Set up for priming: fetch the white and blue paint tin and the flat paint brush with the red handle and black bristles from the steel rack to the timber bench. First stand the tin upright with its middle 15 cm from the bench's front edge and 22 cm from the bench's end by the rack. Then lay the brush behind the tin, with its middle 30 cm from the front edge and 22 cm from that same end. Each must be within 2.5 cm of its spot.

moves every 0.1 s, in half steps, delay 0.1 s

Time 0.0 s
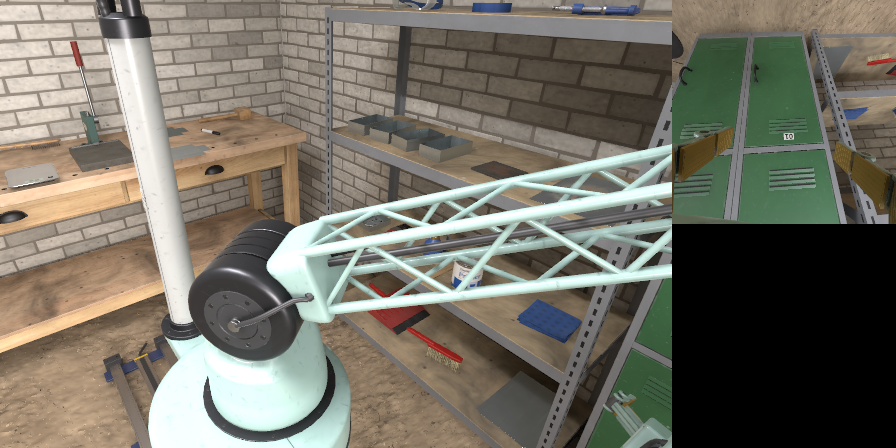C528 R664680377566550557444482581176e624521325

hold
R498498508498496499500
R490498522495490497500
R482496538491482492500
R476494553487474490497
R469492568485468489500
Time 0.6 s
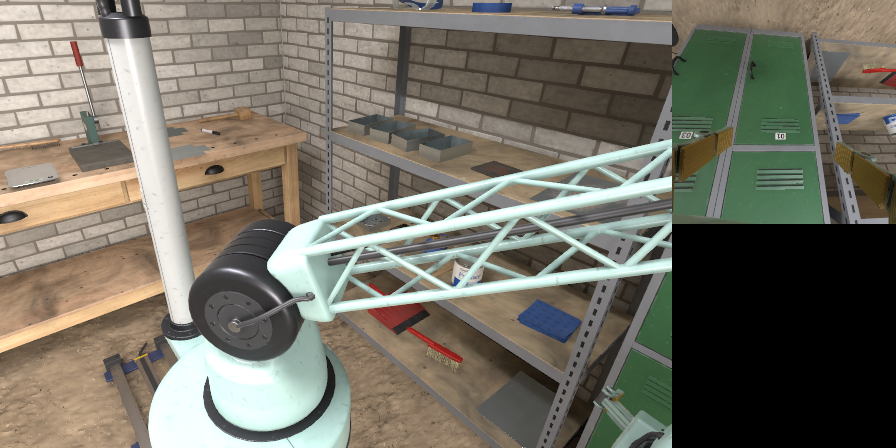C528 R661679383562550560436489576174e625520327

R462490580484462488500
R458490587483458485500
R456490588481458484496
R455490589481456484500
R456490590483456485500
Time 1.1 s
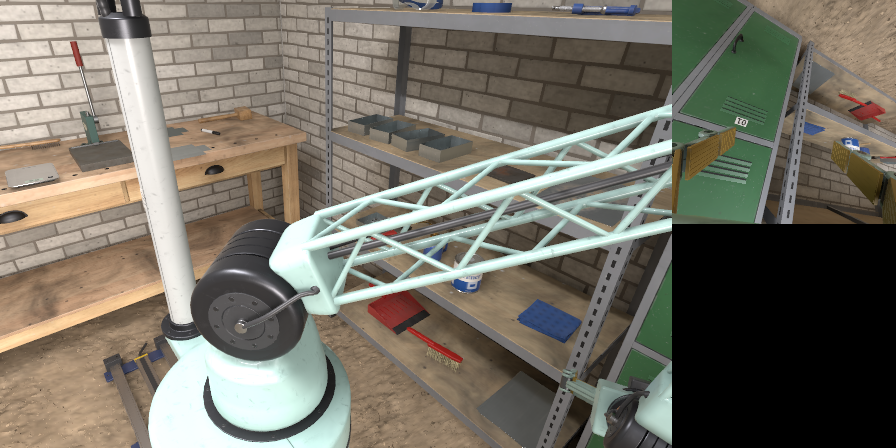C528 R651677405546554570413511549169e625514342

R457490589484456484500
R456490590484456484497
R456492590484456484500
R457490589484456484500
R458490587485456482500
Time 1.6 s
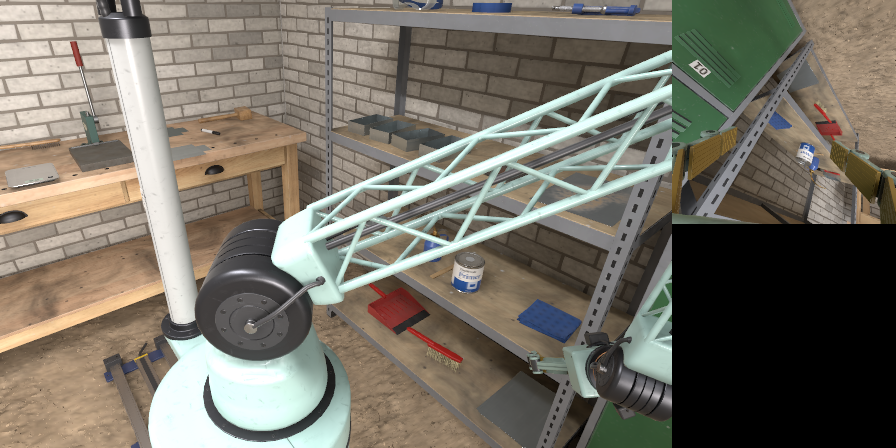C528 R639674430526560576405531508166e623506363

R459490590485456482496
R464492590485456482500
R462492589485458482500
R463492587485458482500
R465492588483458481497
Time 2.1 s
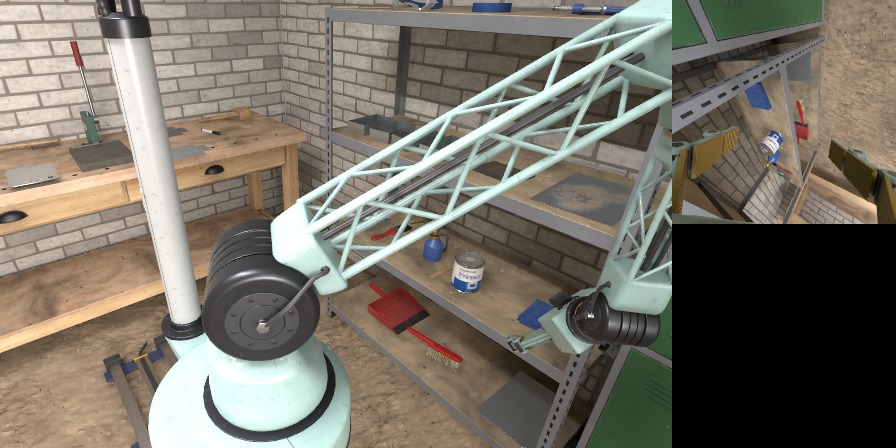C528 R629672454507568573418546465162e616498388

R467494587482460480500
R469494588482460480500
R468494586482460480500
R472494583481462477496
R472496583479462476500
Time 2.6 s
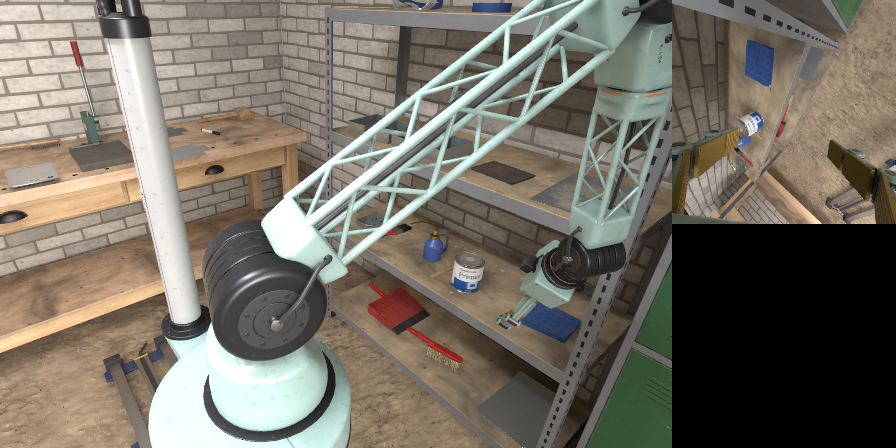C528 R620671478495579561448550430156e603489414

R473498582477464475500
R476500581477466475500
R475500578476466474500
R478502577475468471500
R480504578476470470500
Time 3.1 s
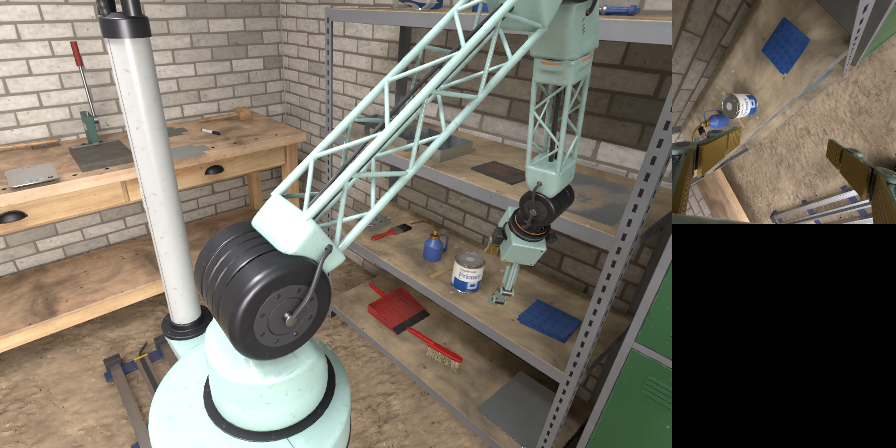C528 R613671499496591541487540409155e585483438

R483504573480470467500
R486508571483472467500
R489508563485476470500
R494508554490480473500
R494510545493484477500
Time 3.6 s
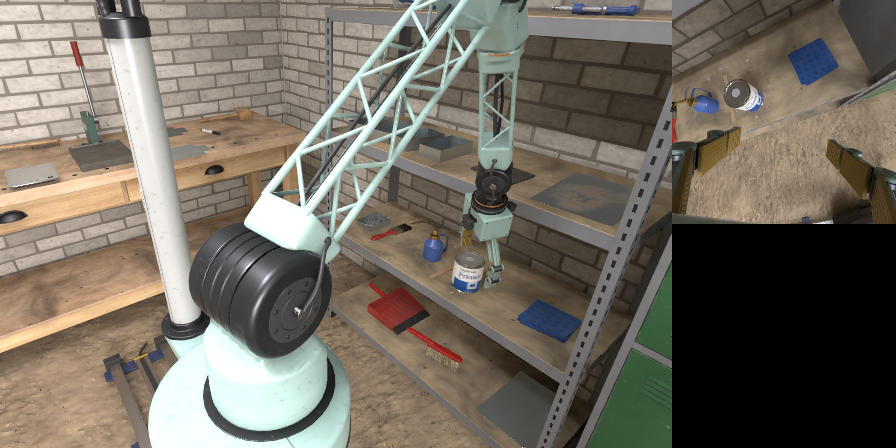C528 R609673518513596526522523405155e567484459

R495510541493484480500
R499508537495486481500
R500508532498488483500
R501508531501488487500
R501510531503488488500
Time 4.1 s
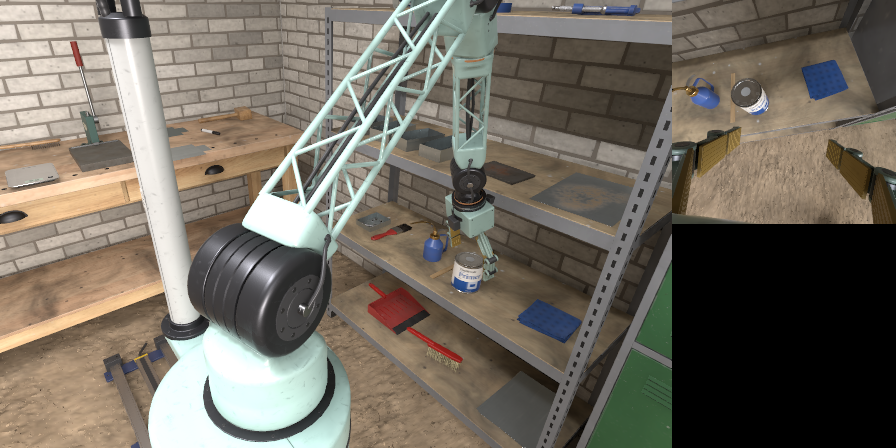C528 R608676527525594524538513408155e559488469

R500510528501488487500
R500510532501486487500
R501520545501480482500
R503530558504474477500
R507542571507466476500
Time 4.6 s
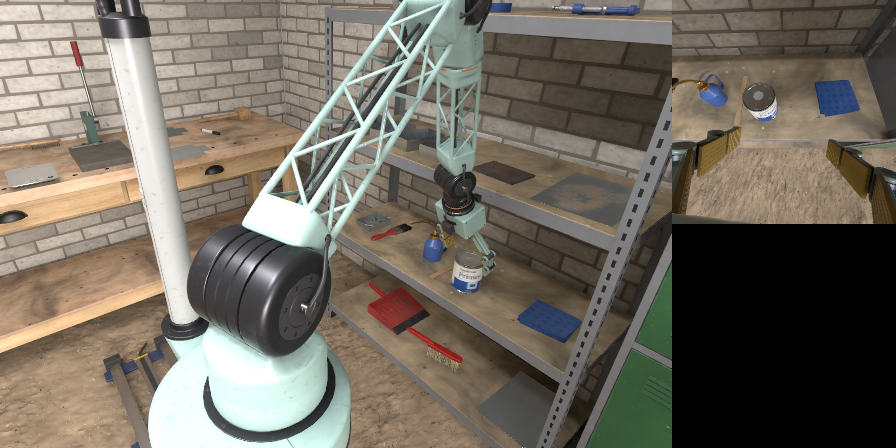C528 R608680537533590529554507416155e556493476

R514546583510462476500
R522552585511462481500
R527554581511466485500
R531550567511472490500
R528550556509480493500
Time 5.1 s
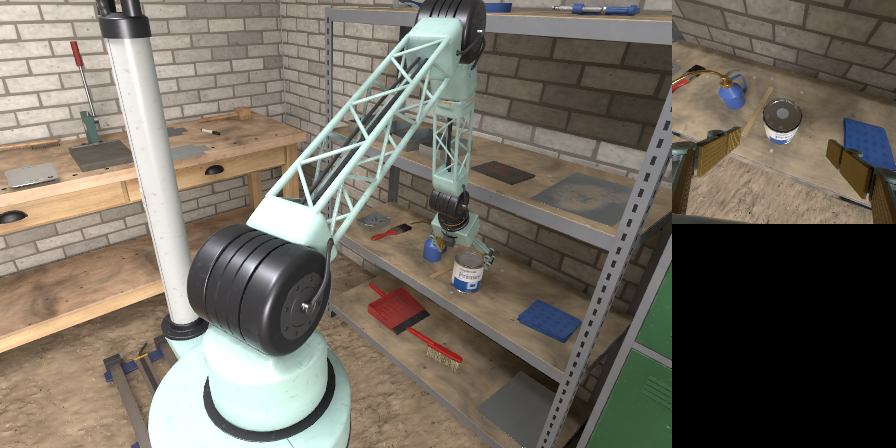C528 R613693559536582545578500438155e559511486

R523542539
R521538528504496498500
R512526514
hold
hold
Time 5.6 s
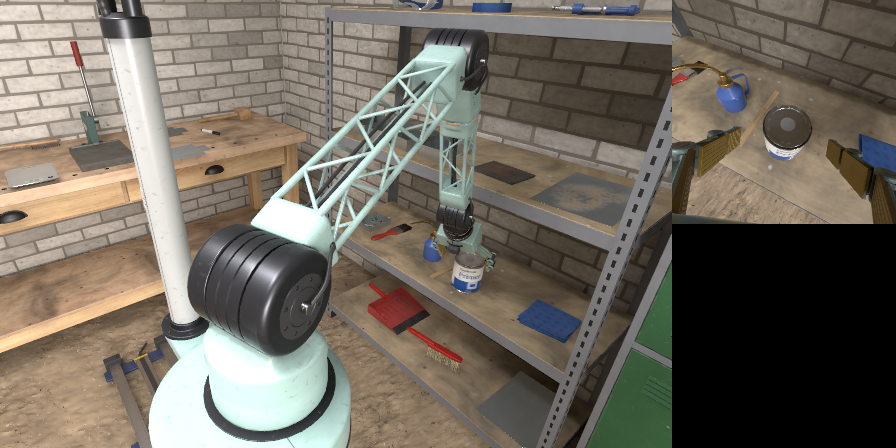C528 R618703568534580549583499444155e564525490

hold
hold
hold
R507512504
R515526511
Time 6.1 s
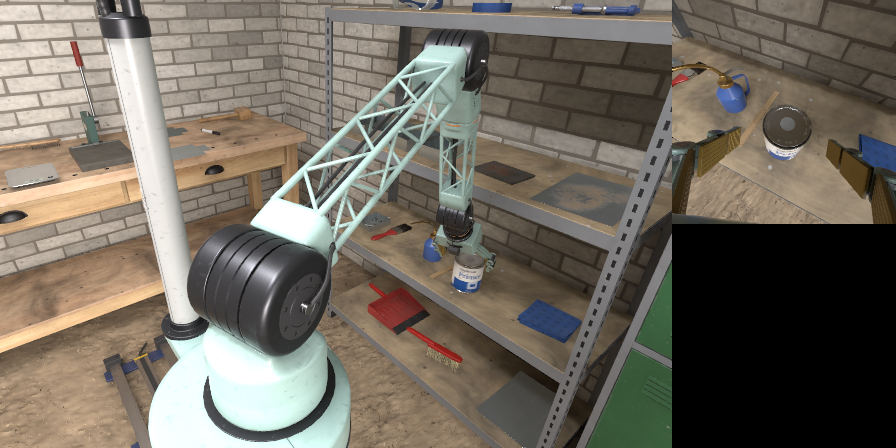C528 R618703568535579550582500443155e565525490

R518540517
R520544521
R521548524
R521546524
R519540523
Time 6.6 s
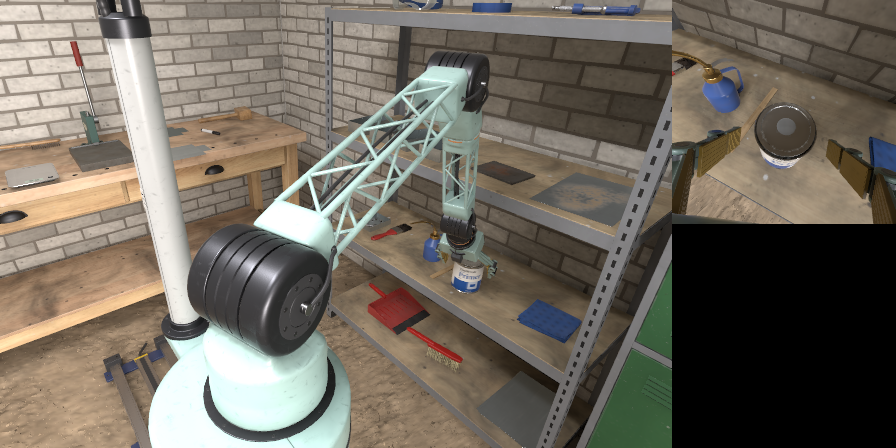C528 R624714573534580549582500443155e567537492

R515534518
R511524516
R507518511
R504510505
hold
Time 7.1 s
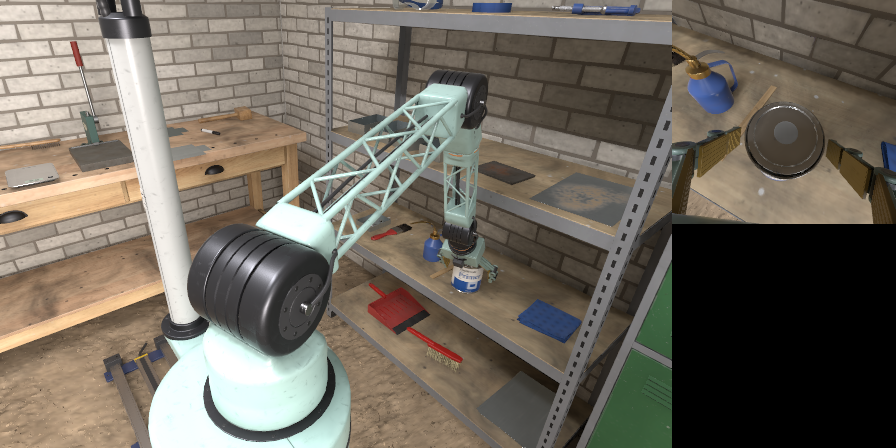C528 R627722577534580550582500443155e569547494

hold
R500500500502500501460
R500500500500500500460
R500500500500500500460
R499500502500500500460
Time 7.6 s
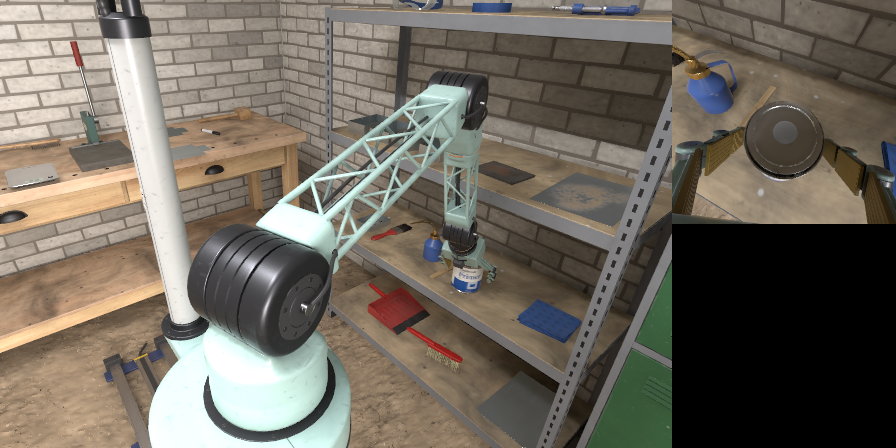C528 R627722577534579550582500443138e569547494

R500500500500500500460
R500500500500500500474
hold
hold
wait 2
R498482496
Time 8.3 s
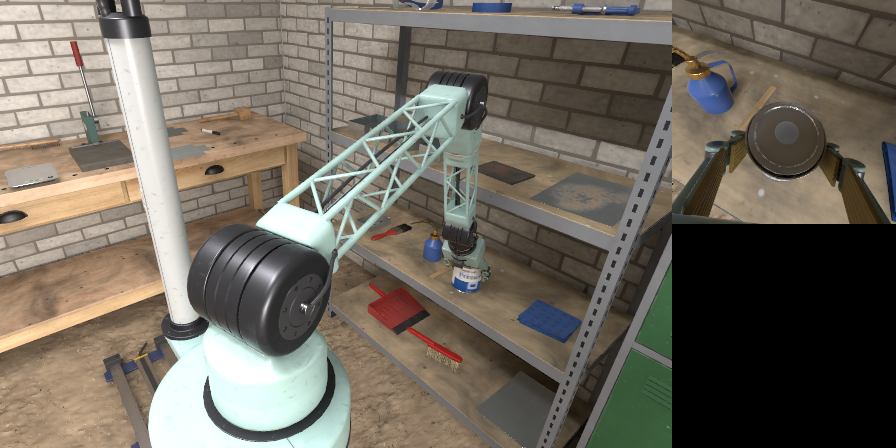C528 R627722577534579550582500443104e569547494

R492464490
R479442485
R464430481500502500500
R444424481
R428424481498504499500
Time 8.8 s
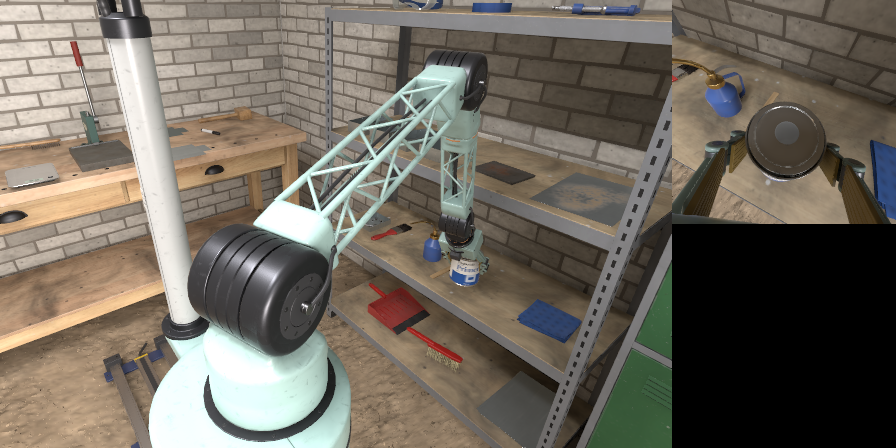C528 R621709574535578551582500443104e567536492

R418428486497504501500
R413430491
R411430497496504502500
R410430503
R411430510
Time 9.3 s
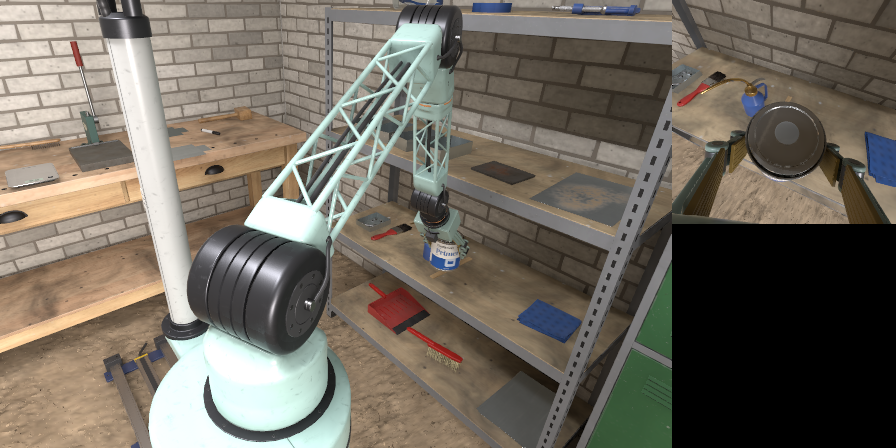C528 R599690571537579549580500440104e550515493

R412430516499502502500
R413430521
R413430526
R415430531
R415428534
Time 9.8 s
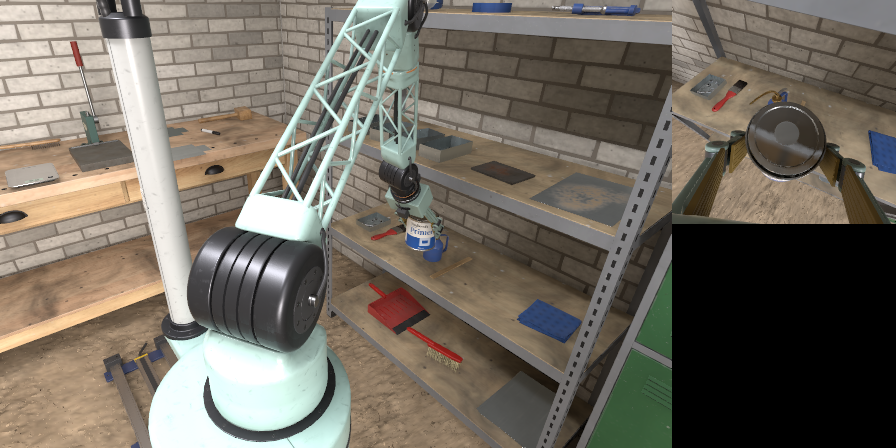C528 R576672576537579549579500439104e530497493

R418430538
R418430538500498500500
R417430539500496500500
R417430539500494500500
R418430540500494500500
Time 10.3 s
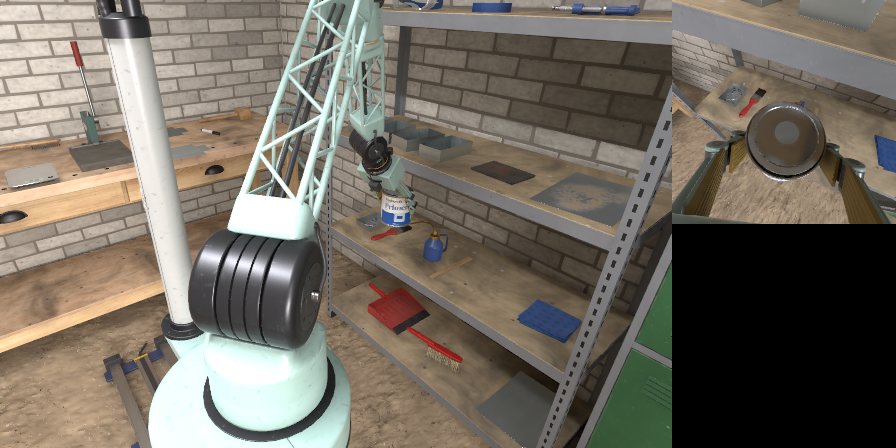C528 R554653586537579549580500440104e511484490

R423430541502494501500
R424432539502492501500
R430438536502492501500
R438446531502494501500
R447454527502494501500
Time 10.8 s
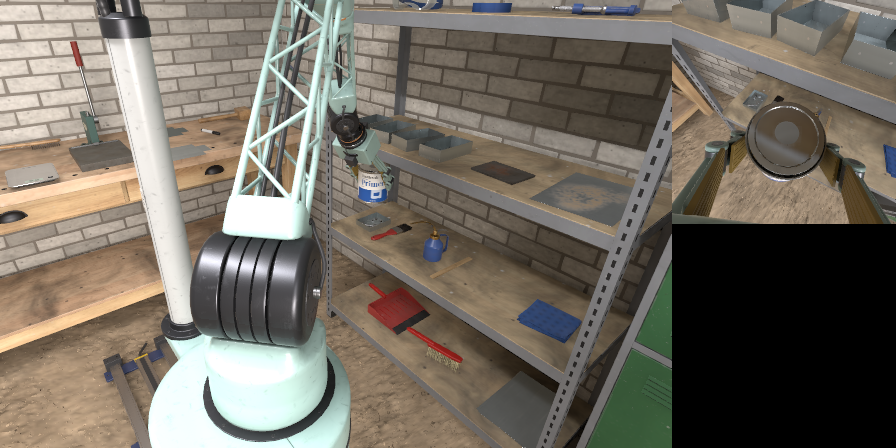C528 R533637596534580550583500445104e496474485

R459462522
R467468517502494501500
R482480510
hold
R500498500500500500500
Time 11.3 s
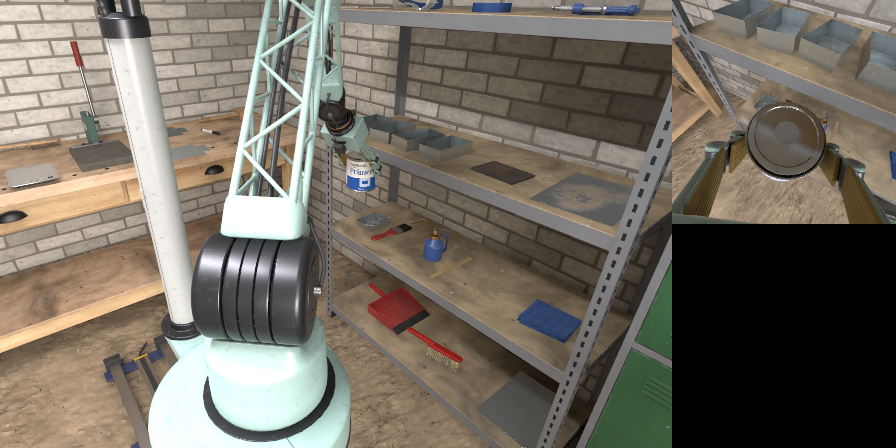C528 R525629600532579552585500448104e490470482

hold
hold
hold
B500503500
B500507500
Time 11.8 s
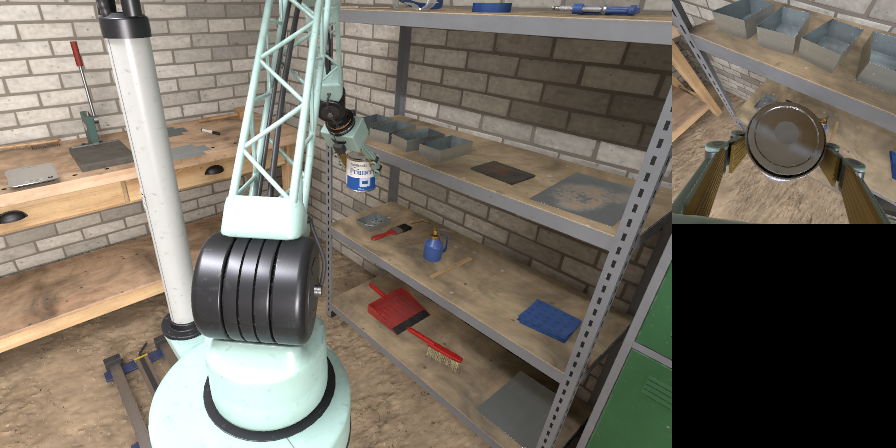C528 R525629600532579552585500448104e490470482

B500512500
R500498500 B500517500
B500523500
B500528500
B500532500
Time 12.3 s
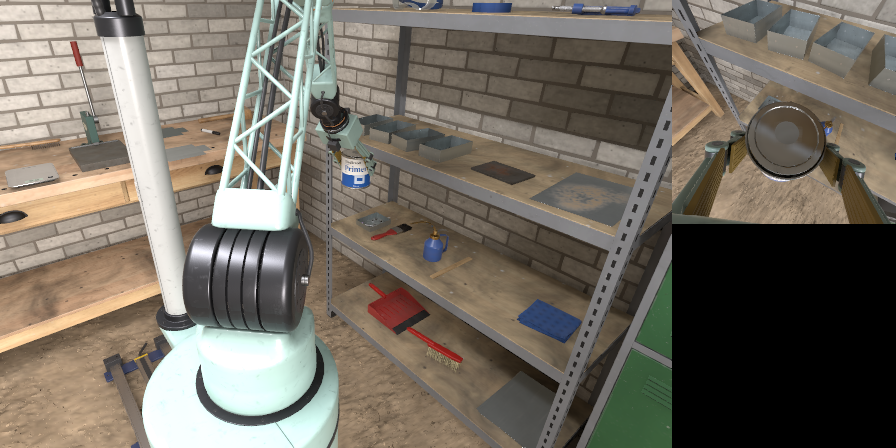C528 R519629607531579552585500448104e486470488

B500536500
B500541500
B500545499
B500548499
B500552500
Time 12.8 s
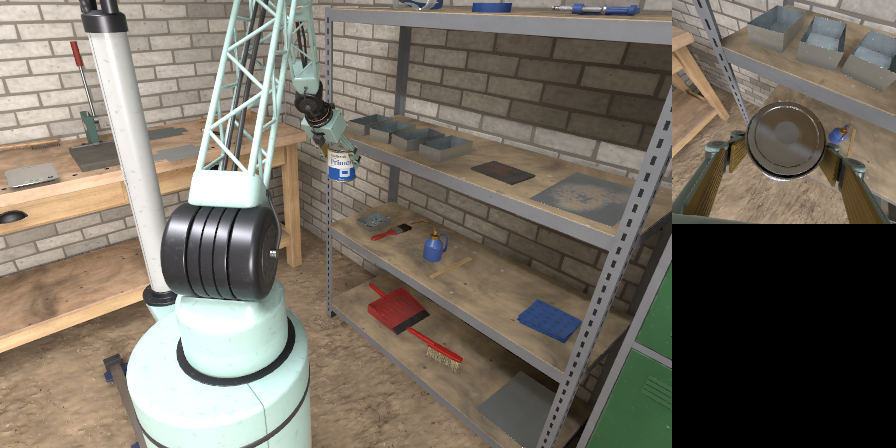C528 R506629624532580552585500448104e473470504

B500556500
B499559500
B499561500
B500564500
B500566500
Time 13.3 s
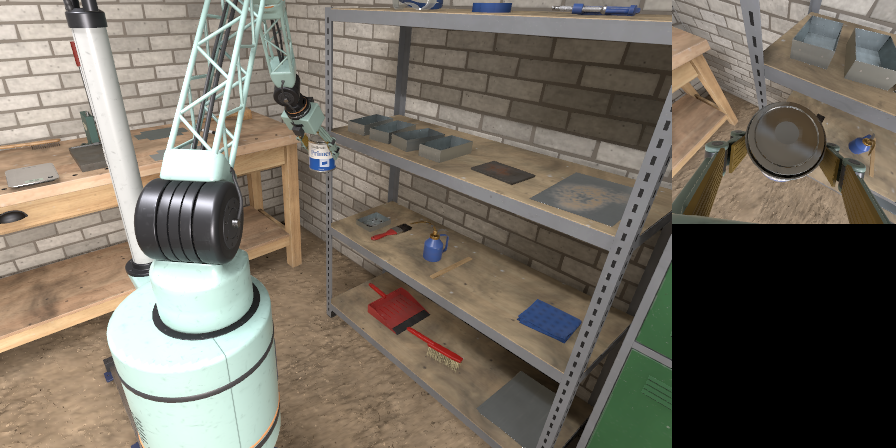C528 R487629649532579552585500448104e454470528

B500567499
B500568499
B500570500
B500571500
B499571500
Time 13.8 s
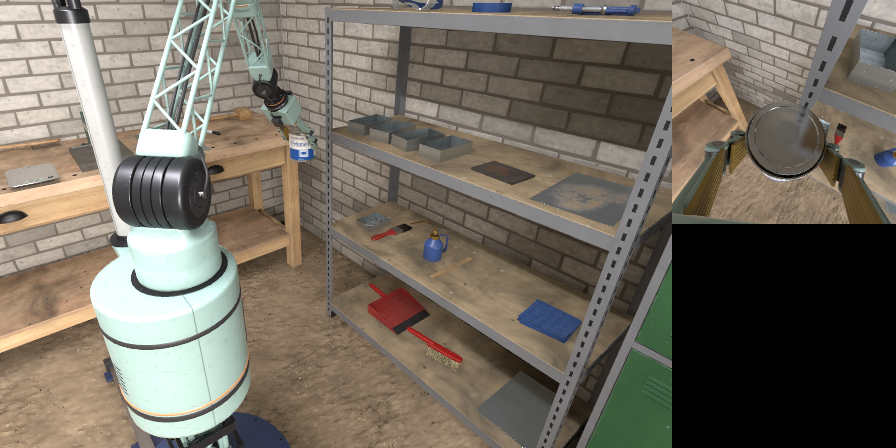C528 R464629678532579552585500448104e432470557

B499571500
B500570500
B500569499
B500568499
B500566500
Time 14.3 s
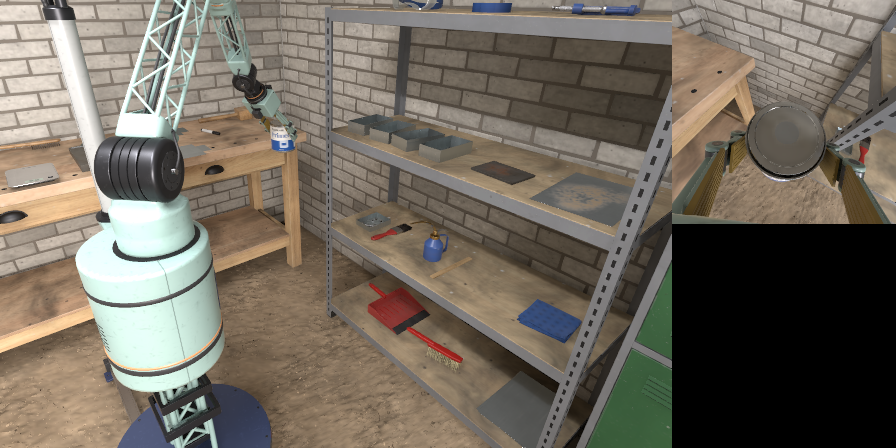C528 R441629708532579552585500447104e408470587

B499564500
B499563500
B500560500
B500557500
B500553500
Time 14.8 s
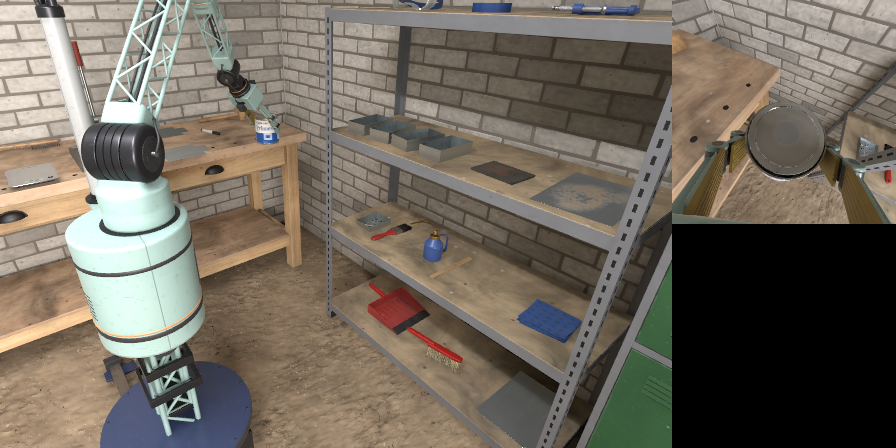C528 R420629735532580551585500447104e387470615

B500550500
B499546499
B499542499
B500538500
B500534500
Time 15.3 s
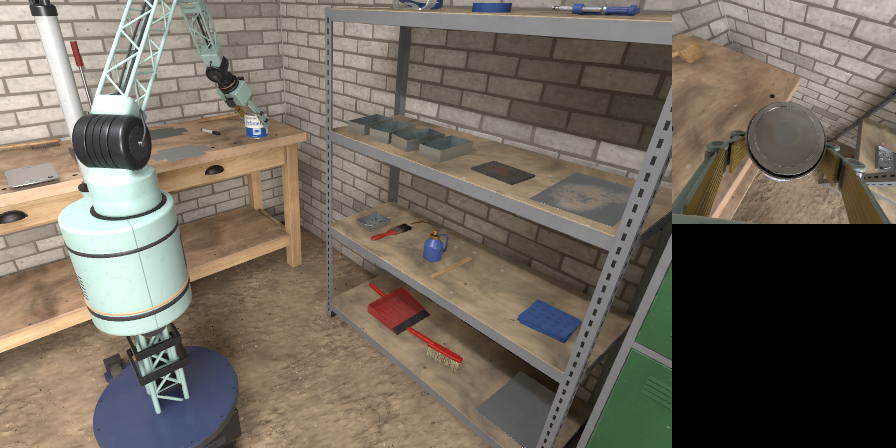C528 R404629755532579552585500447104e370470635

B500529500
B500524500
B500519500
B500515500
B500510500
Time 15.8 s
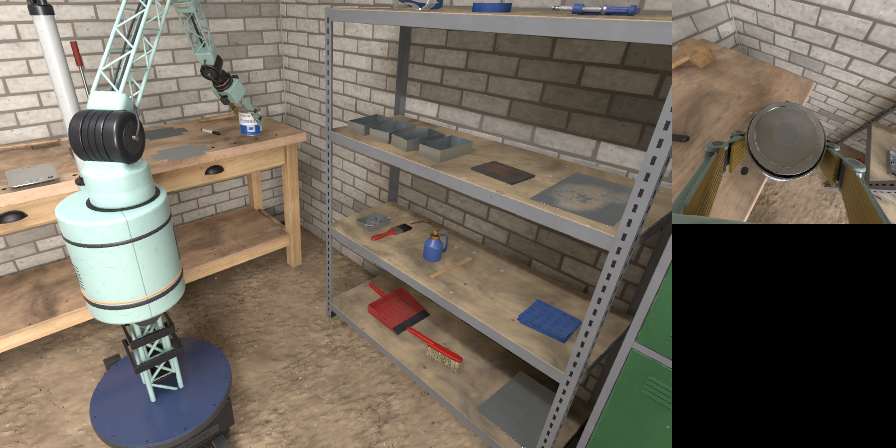C528 R396629765532579551585500447104e361470647

hold
hold
hold
hold
hold
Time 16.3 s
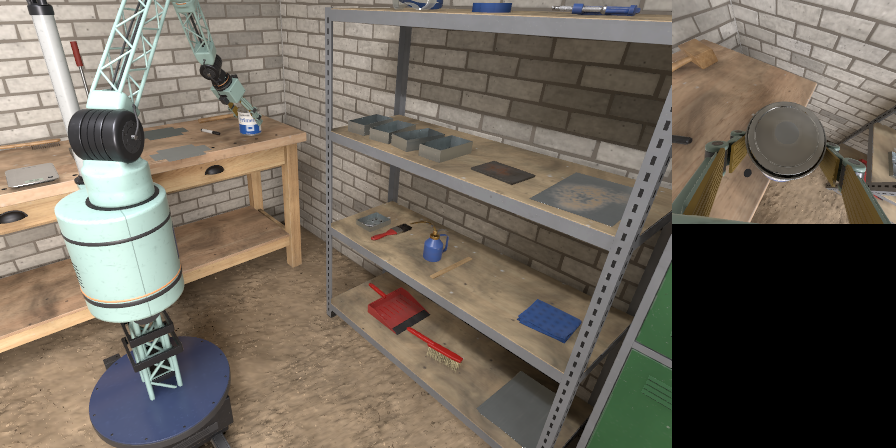C528 R395629767532580552585500447104e360470649

R498496511
R498494524500498500500
R498494536500496500500
R499488548501494498500
R499488557501494498500
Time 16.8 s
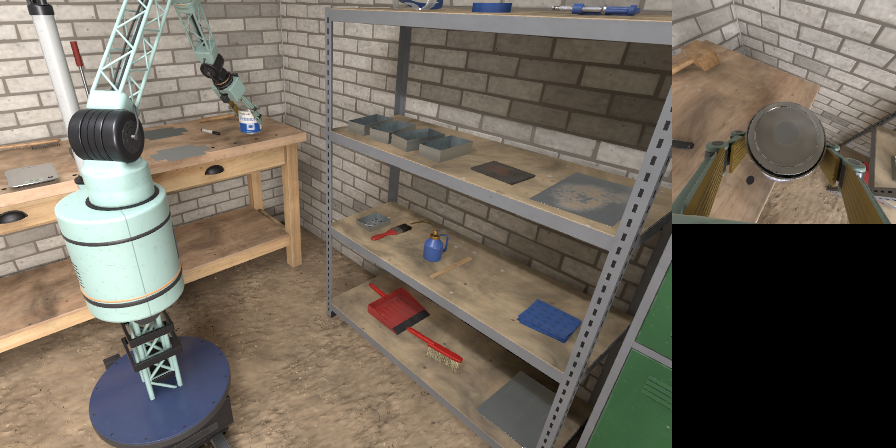C528 R395629772531580551586499449104e360472651

R498488566502494501500
R497486572503494499500
R499486573503492499500
R499486576505492499500
R502490575504490500500
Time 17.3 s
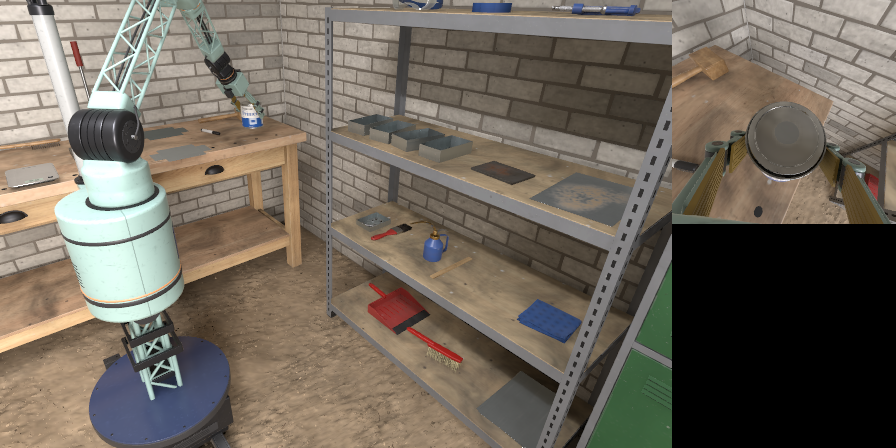C528 R394627791528580552589499454104e361480657

R502496575504490500500
R502502575504490500500
R501510570505490499500
R503522562505492499500
R503532546505494499500
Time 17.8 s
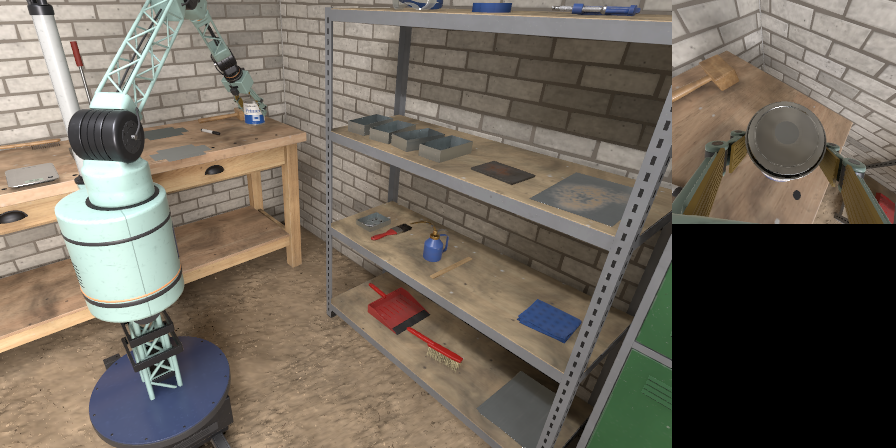C528 R394629810523581554592499461104e363492666

R503540530
R504538514504498500500
R502528504
R501514498
hold
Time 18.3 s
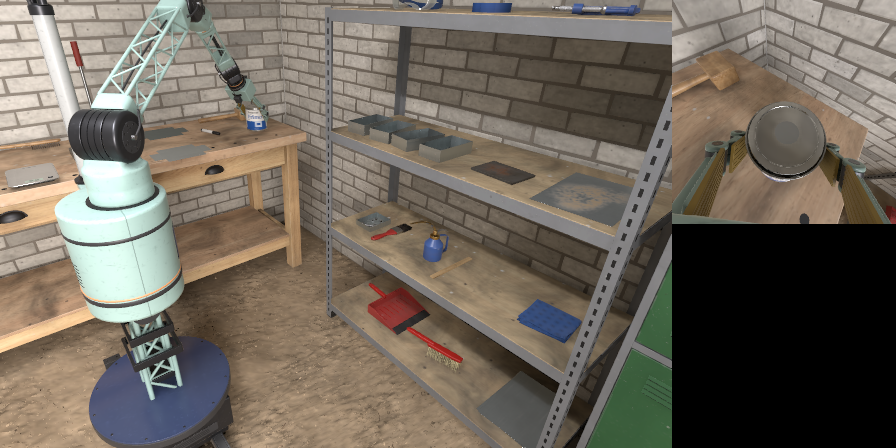C528 R394638816522579557593501463104e364502672

hold
hold
hold
R500502500
R498508499
R500510500
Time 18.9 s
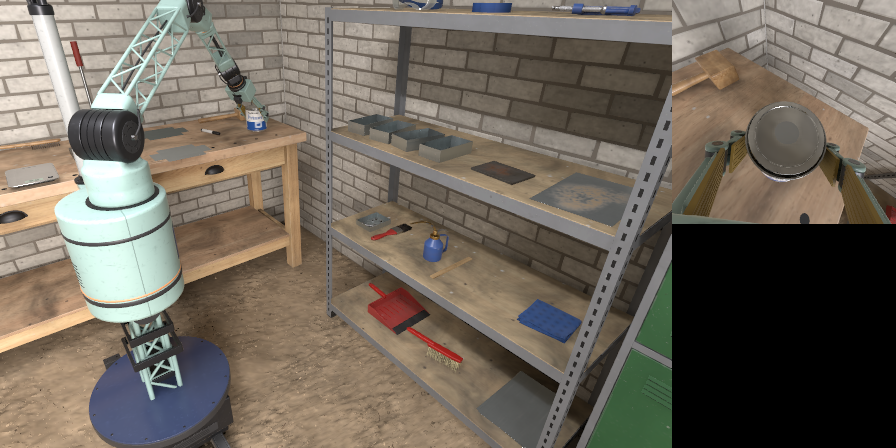C528 R394639816522580557593500463104e364503672

R501508498
R501508498
R498510499
R498510499
R500510500
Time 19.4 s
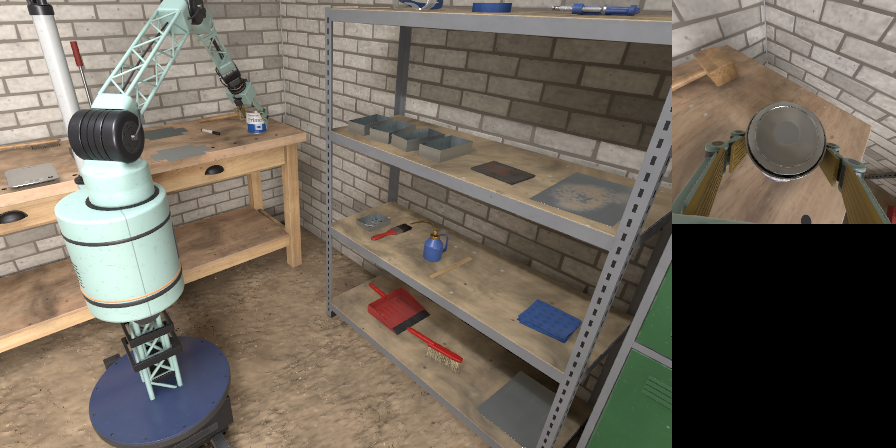C528 R394642816522579557593500463104e364505673

R501510498
R501510498
R500498500
hold
R501498498
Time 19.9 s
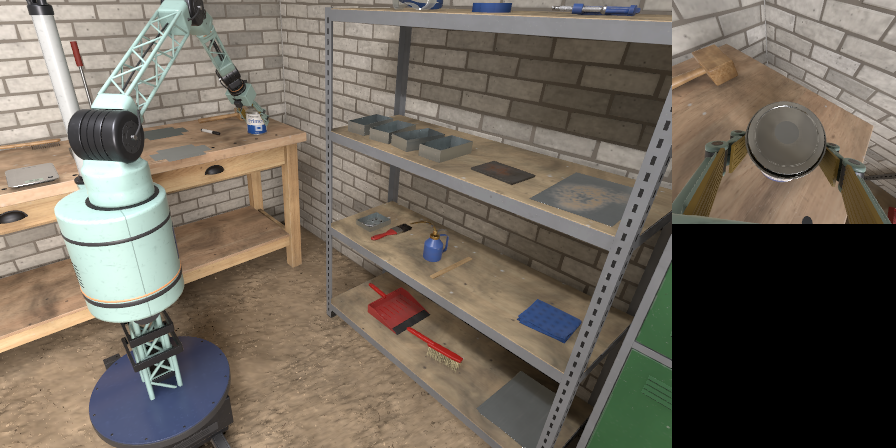C528 R394643816522579557593500463104e364505674

hold
hold
R498498499
R498500499500500500540
hold
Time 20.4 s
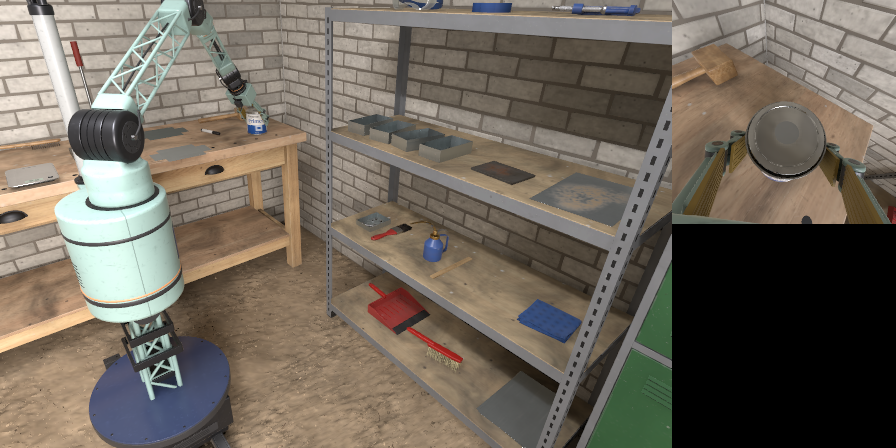C528 R394643816522579557593500463104e364505674

hold
R501500498
hold
hold
hold
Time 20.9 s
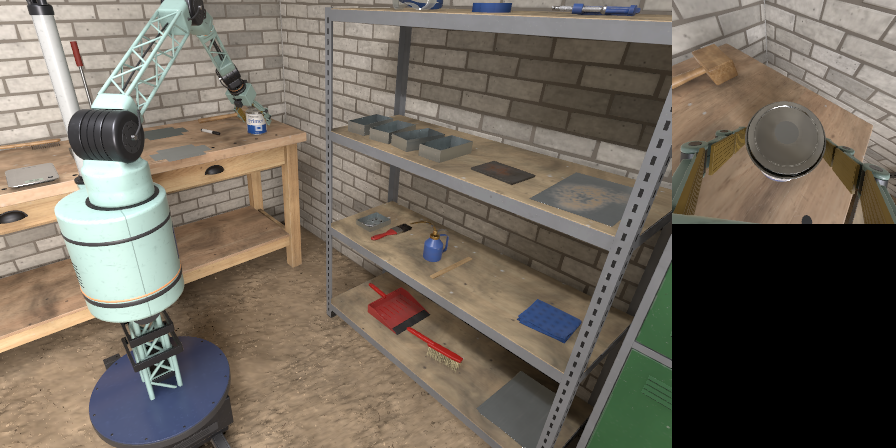C528 R394643816522579557593500463144e364505674

hold
R496484491
R491468476
R482454455498500499500
R477454436496502500500
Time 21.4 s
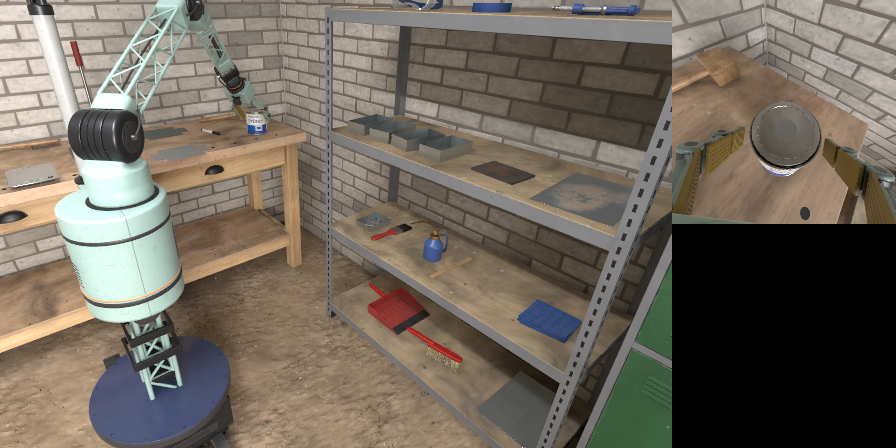C528 R393638812522579557593500464145e364501672

R480458412495504501500
R488464393493508500500
R507478386491512499500
R522492388491514499495
R540506396494514499500
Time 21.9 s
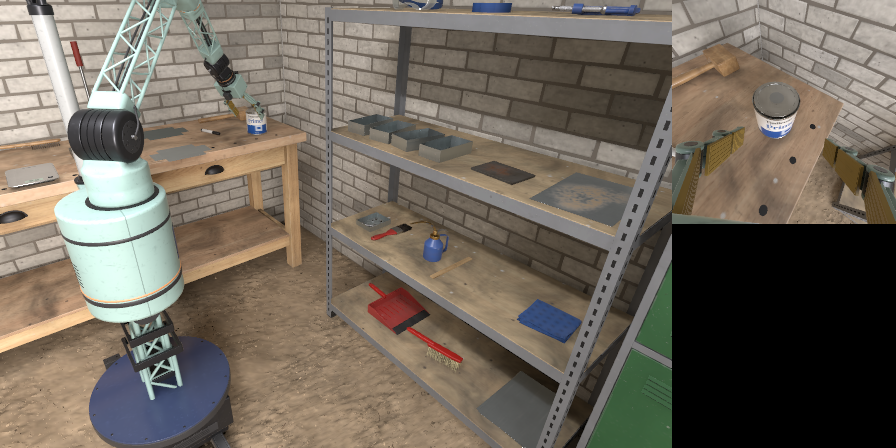C528 R391629787525580554591499458145e360480658

R551514400494514499486
R559522403493514500500
R566526404495514501489
R569530406496514500500
R573534406496514500488
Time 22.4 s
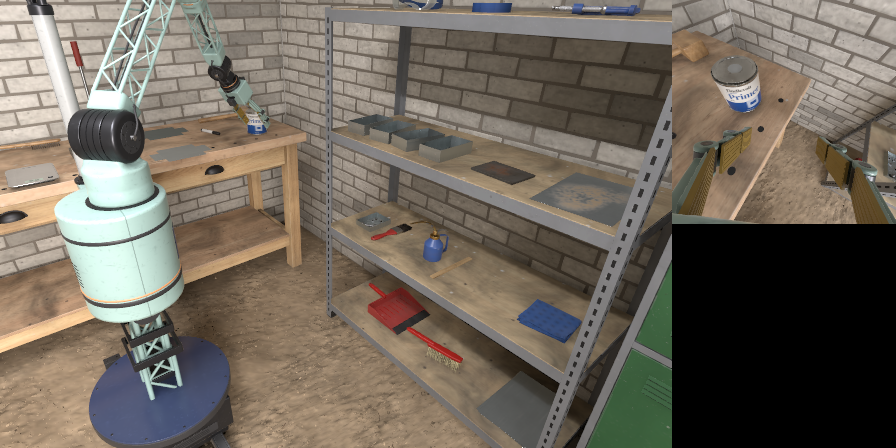C528 R405632761531582549586499448121e366471649

R577536404496514500500
R580536403496514500488
R582540404496512500500
R581540406496510500488
R581542406497510498500
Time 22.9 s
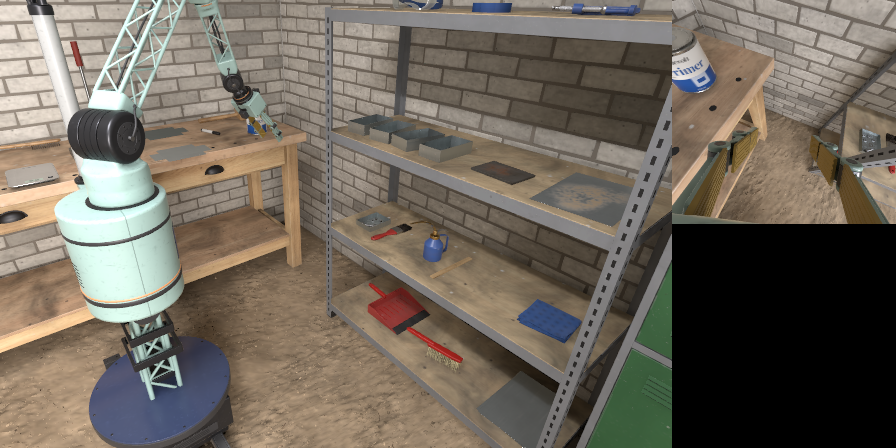C528 R426641736535582545580499440097e379468644

R582540407497510498487
R580542408497510498500
R581540409498508499488
R579540409498508499500
R579542409497506501488
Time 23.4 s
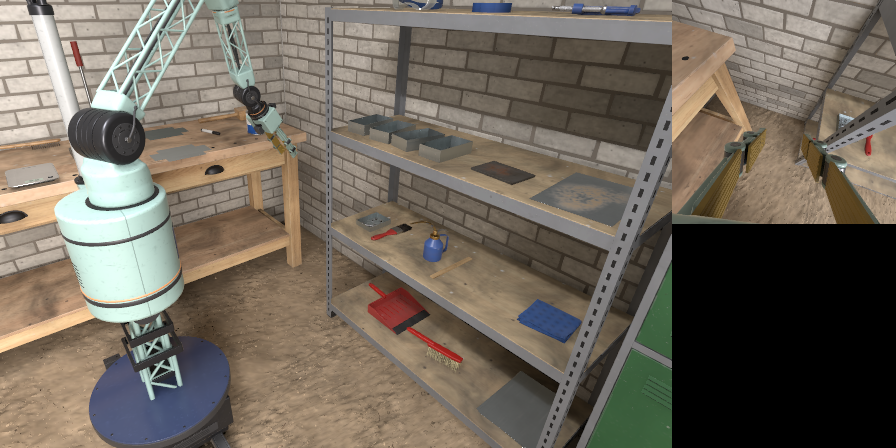C528 R447652711538582542576498435069e396471640

R579542409497506501500
R581542409498506499495
R579540412
R578542414498504499500
R580544415500506500500
